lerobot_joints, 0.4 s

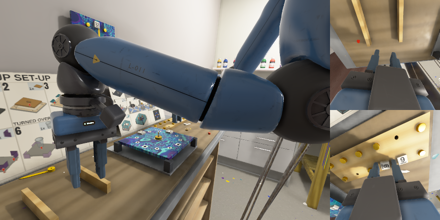R joints 17 19 70 0 -90 -6, 531 -356 887, 0 0 -100, -20 -98 0, 37. L joints 15 -3 110 0 -107 -34, 398 304 948, 0 0 -100, -32 -95 0, 34. Torso joints 816. Base. Camera 145 461 1136, 49 -85 -21, -86 -51 5
{"right_j1.pos": 17.2, "right_j2.pos": 19.3, "right_j3.pos": 70.1, "right_j4.pos": -0.2, "right_j5.pos": -89.5, "right_j6.pos": -5.8, "right_grip.pos": 39, "left_j1.pos": 15.5, "left_j2.pos": -3.4, "left_j3.pos": 110.1, "left_j4.pos": 0.0, "left_j5.pos": -106.7, "left_j6.pos": -34.3, "left_grip.pos": 36, "t1.pos": 816.4, "forward.pos": 0.0, "left.pos": 0.0, "turn_left.pos": 0.0}

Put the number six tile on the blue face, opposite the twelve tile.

{"right_j1.pos": 17.2, "right_j2.pos": 19.4, "right_j3.pos": 70.1, "right_j4.pos": -0.2, "right_j5.pos": -89.5, "right_j6.pos": -6.0, "right_grip.pos": 0, "left_j1.pos": 15.5, "left_j2.pos": -3.4, "left_j3.pos": 110.1, "left_j4.pos": 0.0, "left_j5.pos": -106.6, "left_j6.pos": -34.3, "left_grip.pos": 36, "t1.pos": 816.4, "forward.pos": 0.0, "left.pos": 0.0, "turn_left.pos": 0.0}
